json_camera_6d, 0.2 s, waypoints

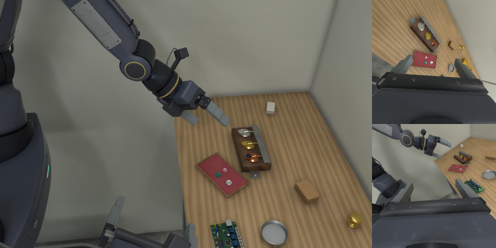R -49 150 577, 3 -40 92, 91 39 14, 110. L 52 -9 872, 68 56 47, 56 2 -83, 110. Camera 744, 0 -73 -68
{"right": {"position": [-0.049, 0.150, 0.577], "rotation": [0.414, -0.830, -0.374, 0.910, 0.390, 0.141], "gripper": 0.110}, "left": {"position": [0.052, -0.009, 0.872], "rotation": [0.469, -0.830, 0.303, 0.563, 0.016, -0.826], "gripper": 0.110}}

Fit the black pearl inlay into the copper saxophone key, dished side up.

{"done": true}
